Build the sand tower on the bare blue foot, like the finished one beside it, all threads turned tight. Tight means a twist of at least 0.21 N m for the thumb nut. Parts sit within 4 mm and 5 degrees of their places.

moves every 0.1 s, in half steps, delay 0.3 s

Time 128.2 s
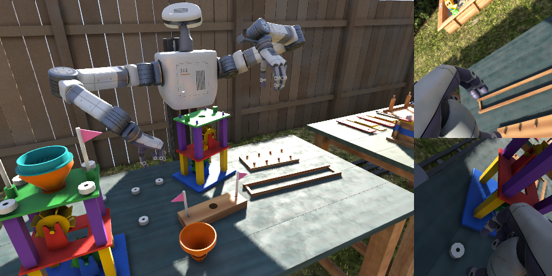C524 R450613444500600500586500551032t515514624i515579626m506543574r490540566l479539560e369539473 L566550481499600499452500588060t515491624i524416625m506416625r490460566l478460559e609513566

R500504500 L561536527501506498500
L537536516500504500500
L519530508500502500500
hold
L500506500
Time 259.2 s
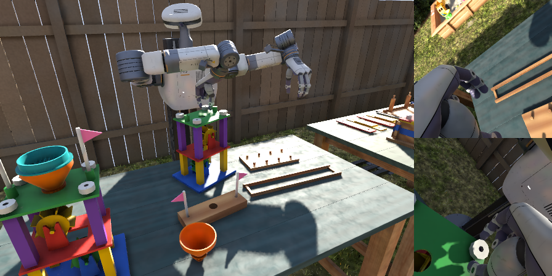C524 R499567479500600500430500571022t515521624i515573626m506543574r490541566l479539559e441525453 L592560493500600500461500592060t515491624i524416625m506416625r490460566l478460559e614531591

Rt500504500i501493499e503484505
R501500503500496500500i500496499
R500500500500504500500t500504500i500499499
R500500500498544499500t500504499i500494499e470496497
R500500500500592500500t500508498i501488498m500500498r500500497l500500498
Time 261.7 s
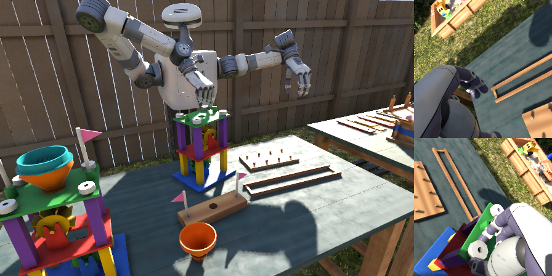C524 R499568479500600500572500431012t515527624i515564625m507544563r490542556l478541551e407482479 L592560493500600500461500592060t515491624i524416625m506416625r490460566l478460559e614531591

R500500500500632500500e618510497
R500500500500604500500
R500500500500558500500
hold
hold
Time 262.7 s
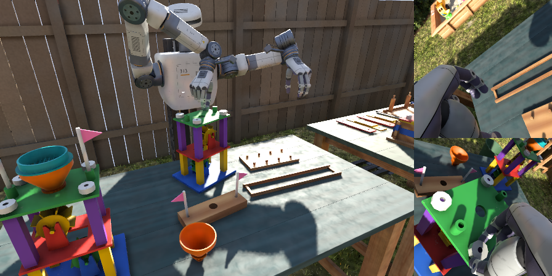C524 R499568479500600500460500408012t515527624i515564625m507544563r490542556l478541551e442477484 L592560493500600500461500592060t515491624i524416625m506416625r490460566l478460559e614531591

R500500500500448500500t500499500i500501500m500499500r500499500
R500500500502410501500t500497500i500503500m500499500r500499500
R498500499502386501500t500495500i500504500e388528457
R498500499500378500500t499494500i500507500m500499505r500499504l501498502
R497500501501378498500t500495500m500499506l501498506e366560454
R499500502501380498500t500499500i500503500m500500506r500499507
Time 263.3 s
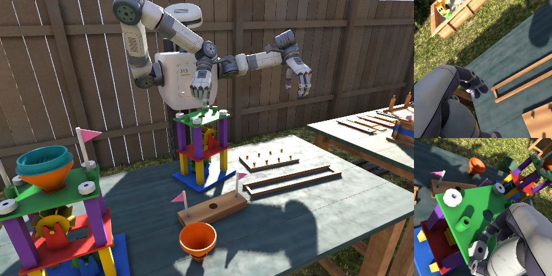C524 R500568479500600500490500401015t515525624i515566626m507544563r490542556l478541551e434478481 L593560493500600500461500592060t515491624i524416625m506416625r490460566l478460559e614531591

R500500500501390498500m500500506
R501500498500400500500m500500505r500500504l500500502e412574473
R501500498500408500500m500500504l500500502
R503500499500410500500r500500502
R500500500501412498500e469602457
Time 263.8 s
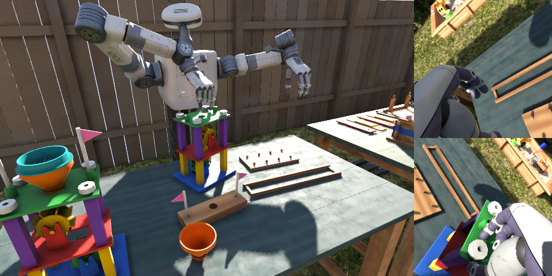C524 R499568479500600500578500438023t515520624i515572626m507543570r490540563l479539557e405493470 L592560493500600500461500592060t515491624i524416625m506416625r490460566l478460559e614531591

R501500498501410498500l500500501e490626445
R499502497500404500500e514638441
R499502497500398500500e541622450
R500502500500388500500
R502500501500382500500
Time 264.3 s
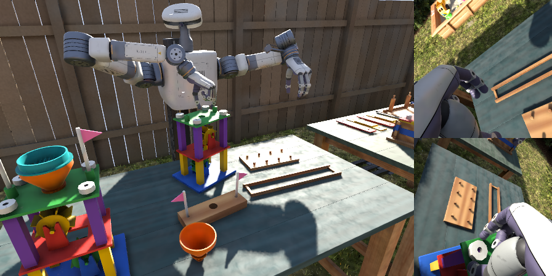C524 R500568479500600500600500508022t515521624i515573626m507543574r490540566l478539559e395514462 L592560493500600500461500592060t515491624i524416625m506416625r490460566l478460559e614531591

R502500501500378500500
R501502503500378500500e605520478
R502502501500378500500e611504486
R502500501498392499500e596490494
R502500501497432501500
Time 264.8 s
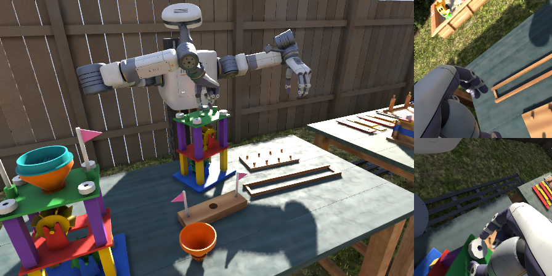C524 R499568479500600500553500585022t515521624i515573626m507543574r490540566l478539560e410535452 L592560493500600500461500592060t515491624i524416625m506416625r490460566l478460559e614531591

R500500500497472501500
hold
hold
hold
hold
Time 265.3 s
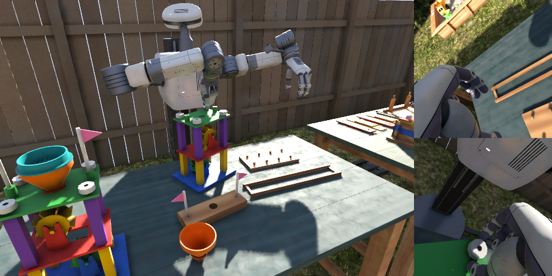C524 R500568479500600500485500599022t515521624i515573626m507543574r490540566l478539560e429535450 L593560493500600500461500592060t515491624i524416625m506416625r490460566l478460559e614531591

R499500502500498500500t500504500i500494500
R499500502500496500500
R499502502500496500500t500504500i500494500
R502502501500496500500t500504500i500494499
R500500500500496500500i500499499
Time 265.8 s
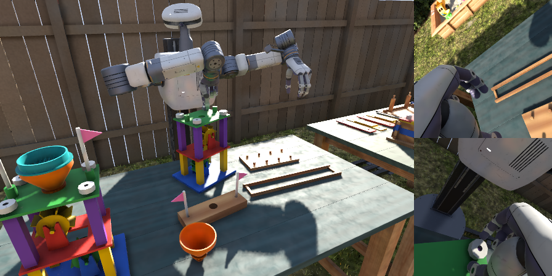C524 R500568479500600500485500599021t515521624i515572626m507543574r490540566l478539560e429535450 L593560493500600500461500592060t515491624i524416625m506416625r490460566l478460559e614531591

R500500500500502500500t500502500i501495499
R500500500500542500500t500507498i501490498m500500498r500500498l501500498
R500500500500586500500t501513497i502485496m500500497r500500497e417492504
R498500499500616500500t501514496i502485496m500500497l501501497
R498500499500622500500t502514497m500500497r500500497e388480518
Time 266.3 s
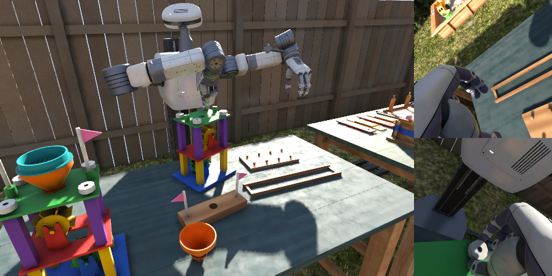C524 R499568480500600500482500598015t515525624i515567625m507543574r490540566l478539560e430535450 L593560493500600500461500592060t515491624i524416625m506416625r490460566l478460559e614531591

R500500500501622498500m500500497r500500497l501500498
R501500498501622498500t504514497m500500497l500500498e400462532
R500500500501614498500m500500497r500500497l500500498
R500500500501608498500e443434537
R500500500500600500500m500500497r500501497l500501498
